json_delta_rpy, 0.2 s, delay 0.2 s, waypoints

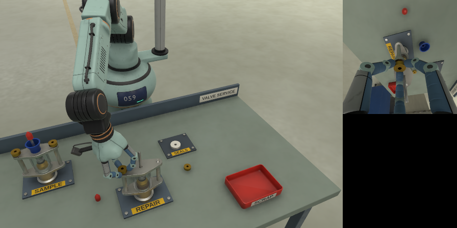R 598 -176 966, 1 21 -98, -71 69 14, 23, tips 0 -20 145, 16 9 144, -17 10 146. Base. Camera 1126 -243 1566, -73 31 -61, 40 92 0

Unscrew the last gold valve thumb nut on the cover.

{"arm": {"position": {"x": -0.5, "y": -0.4, "z": -0.4}, "rotation": {"roll": 3.7, "pitch": 2.0, "yaw": -7.4}, "grip": 0.18, "thumb": {"thumb_x": 0.0, "thumb_y": -2.4, "thumb_z": 0.3}, "index": {"index_x": 1.1, "index_y": 1.4, "index_z": 0.1}, "middle": {"middle_x": -2.2, "middle_y": 0.7, "middle_z": 0.1}}, "base": {"forward": -0.9, "left": 0.2, "turn_left": 0.0}}
